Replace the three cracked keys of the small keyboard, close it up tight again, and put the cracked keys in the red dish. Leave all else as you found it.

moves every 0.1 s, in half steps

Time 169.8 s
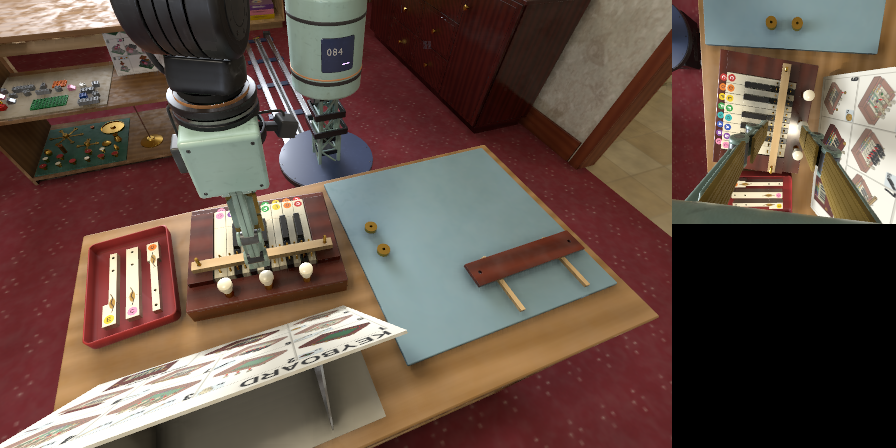C551 R473603330499600499525499403065e484457431

R633498513502498499500
R632500515502496499500
R632500515
R632500515500498498500
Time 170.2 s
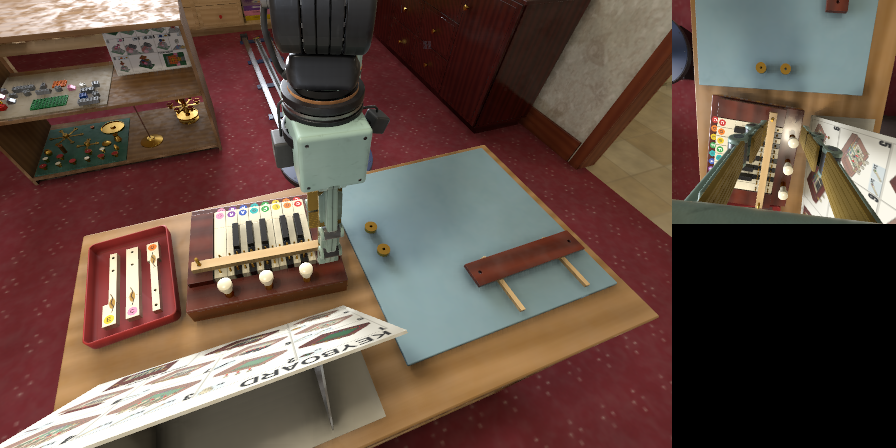C551 R502603333499600500527500404065e501454432

R633500513500496498500
R633500513
R631500512501498496500
R631500512501498496500
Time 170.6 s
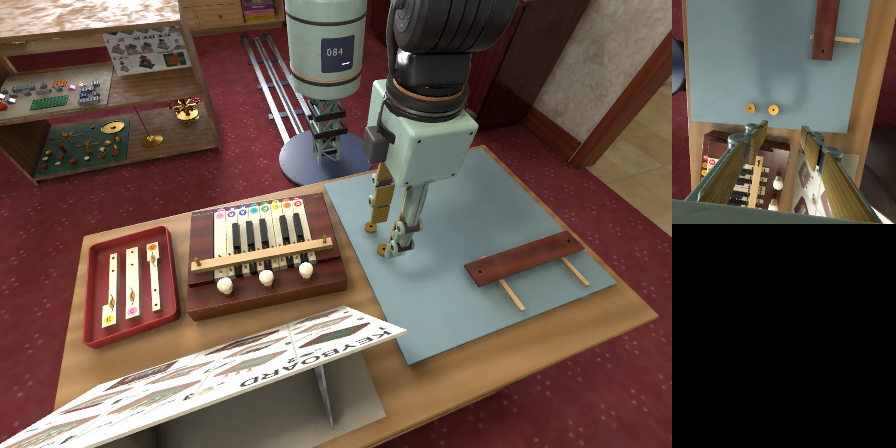C551 R530603336499600500528500404065e517454434

R631500512
R632500515500496498500
R632500515
R633500513
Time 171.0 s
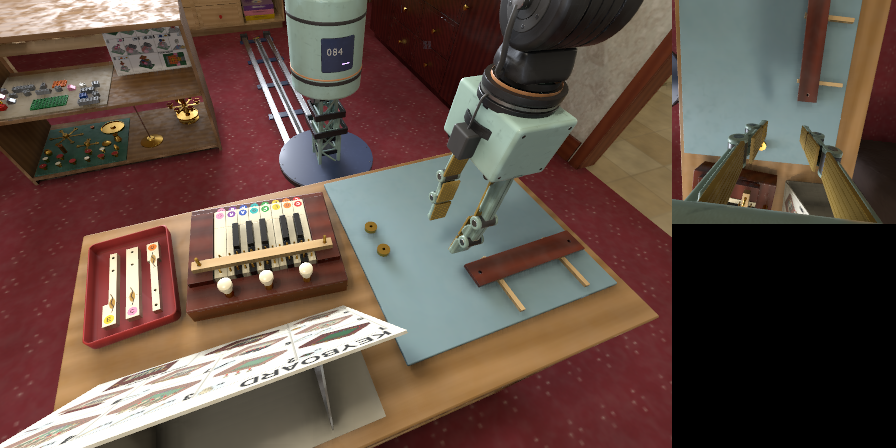C551 R558603339499600500530500405065e534456436

R633502513501498496500
R630502514499496496500
R630502514499496498500
R629504514
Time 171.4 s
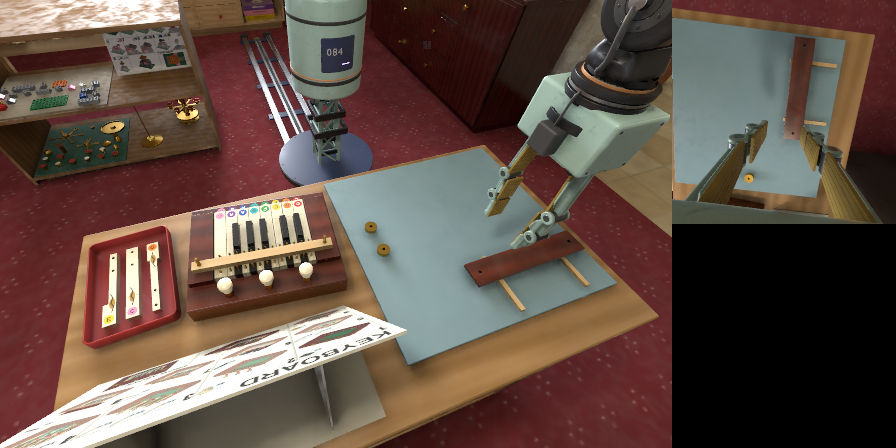C551 R586603342499600500532500405065e550461438

R619518511500498498500
R603532509
R579554507499498496500
R554564505
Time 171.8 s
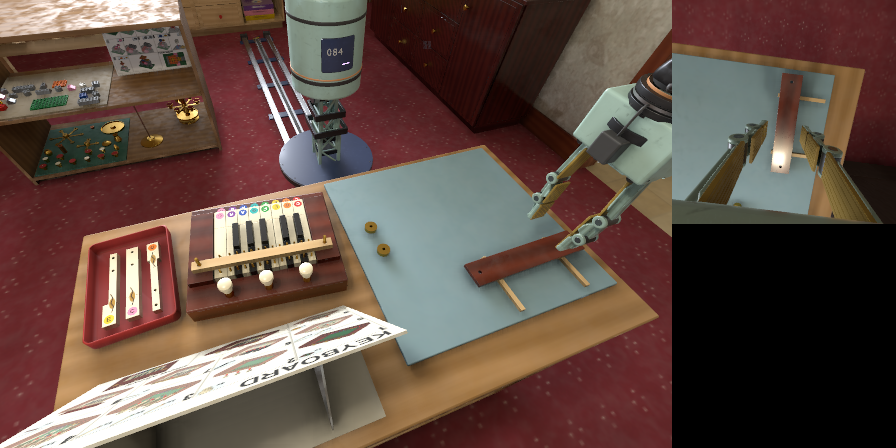C551 R608610344498600501533501406065e563472439

R529564501
R513554499
R502532500499498498500
hold
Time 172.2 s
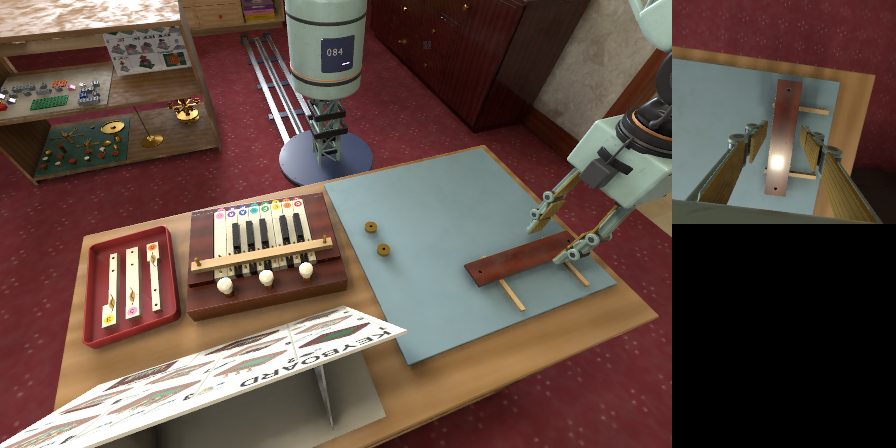C551 R612621345499600501534501406065e566480437

hold
hold
R500518500
R500534500
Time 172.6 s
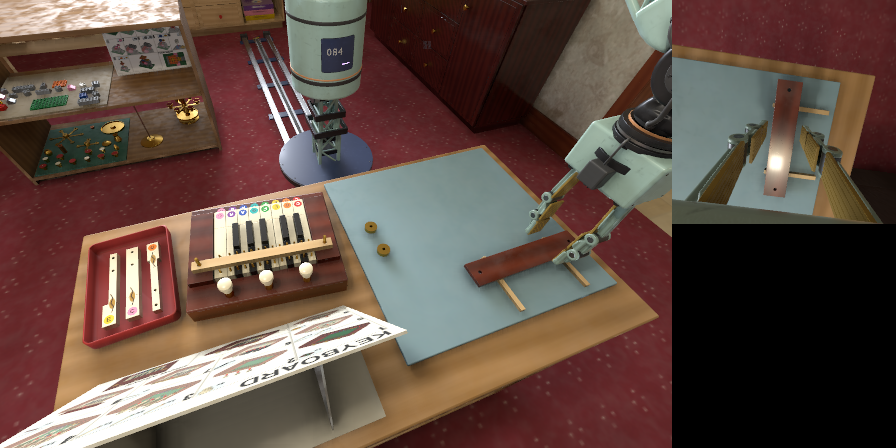C551 R612621345500600500534500406065e566479437

R500538498
R500526498500500500478
R500512500
hold
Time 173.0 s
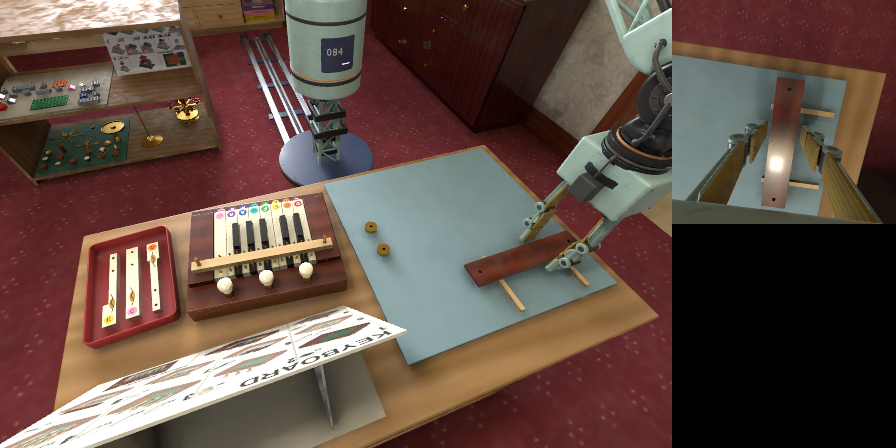C551 R612628345500600500534501406062e567484435

hold
hold
hold
hold
R500500500498500500490
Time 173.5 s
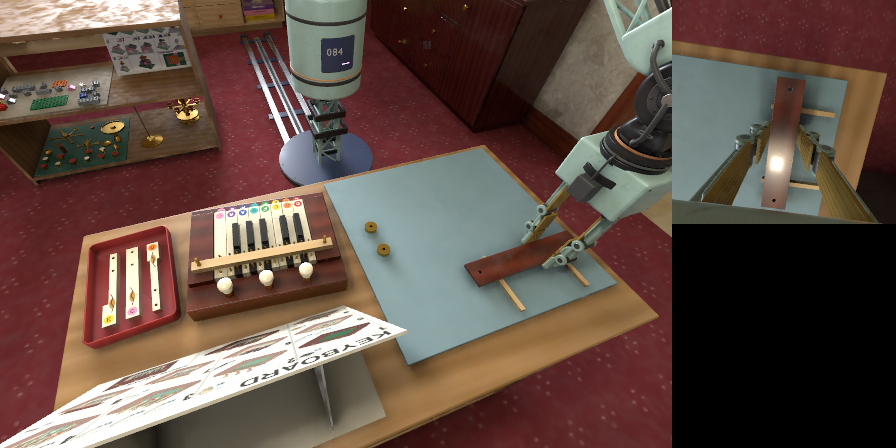C551 R612628345500600500534500406051e567483436

hold
R500500500500500500500
hold
hold
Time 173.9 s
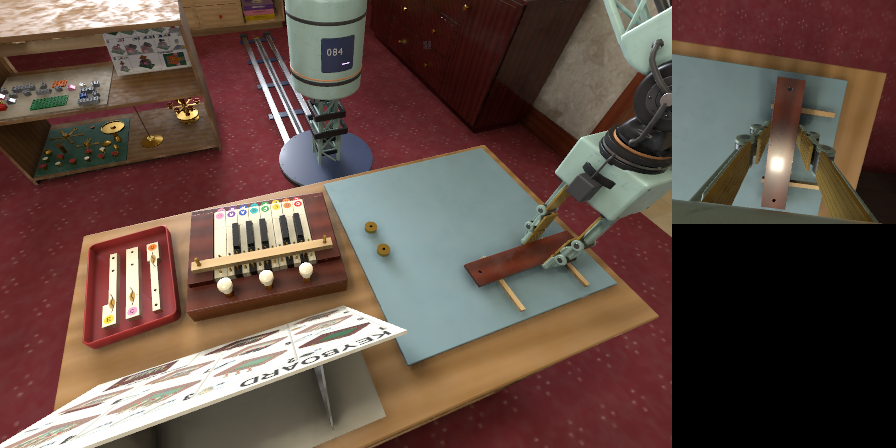C551 R612628345500600500534500406051e567483436

hold
R500474500
R498446500
R490416500
